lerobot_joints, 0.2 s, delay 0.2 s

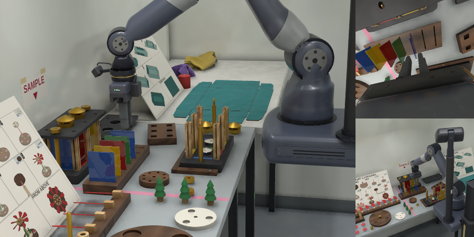R joints -17 46 78 0 57 16, 540 148 130, -1 -1 -100, 1 -100 1, 20. Torso joints 536. Base. Camera 36 1616 620, 23 -93 -30, -97 -23 -3
{"j1.pos": -17.2, "j2.pos": 45.9, "j3.pos": 78.0, "j4.pos": -0.2, "j5.pos": 56.5, "j6.pos": 16.5, "grip.pos": 18, "t1.pos": 535.9, "forward.pos": 0.0, "left.pos": 0.0, "turn_left.pos": 0.0}

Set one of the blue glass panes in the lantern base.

{"j1.pos": -17.2, "j2.pos": 46.3, "j3.pos": 77.7, "j4.pos": 0.0, "j5.pos": 56.3, "j6.pos": 16.8, "grip.pos": 18, "t1.pos": 535.9, "forward.pos": 0.0, "left.pos": 0.2, "turn_left.pos": 0.0}
